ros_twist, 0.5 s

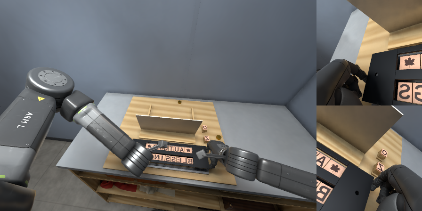R 359 -177 917, -1 6 -100, 100 -4 -1, 35, tips 8 14 124, 12 84 125, 6 43 73, -9 41 64, -21 39 59. L 324 155 913, -2 8 -100, -80 -60 -3, 46, tips 15 -5 124, 15 -88 125, 6 -44 74, -10 -40 66, -21 -39 60. Base. Head 7 42. Camera 76 9 1468, 73 9 -68, 12 -99 0

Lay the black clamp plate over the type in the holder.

right_twist: {linear: {x: 0.000, y: -0.002, z: -0.008}, angular: {x: 0.00, y: 0.00, z: 0.00}}
right_gripper: {position: 0.038}
right_thumb: {thumb_x: 0.000, thumb_y: 0.000, thumb_z: 0.000}
right_index: {index_x: 0.000, index_y: 0.000, index_z: 0.000}
right_middle: {middle_x: 0.000, middle_y: 0.000, middle_z: 0.000}
right_ring: {ring_x: 0.000, ring_y: 0.000, ring_z: 0.000}
right_little: {little_x: 0.000, little_y: 0.000, little_z: 0.000}
left_twist: {linear: {x: -0.001, y: -0.002, z: -0.008}, angular: {x: 0.00, y: 0.00, z: 0.00}}
left_gripper: {position: 0.031}
left_thumb: {thumb_x: 0.000, thumb_y: 0.000, thumb_z: 0.000}
left_index: {index_x: 0.000, index_y: 0.000, index_z: 0.000}
left_middle: {middle_x: 0.000, middle_y: 0.000, middle_z: 0.000}
left_ring: {ring_x: 0.000, ring_y: 0.000, ring_z: 0.000}
left_little: {little_x: 0.000, little_y: 0.000, little_z: 0.000}
cmd_vel: {linear: {x: 0.000, y: 0.000}, angular: {z: 0.000}}
head: {pan: 0.00, tilt: 0.00}
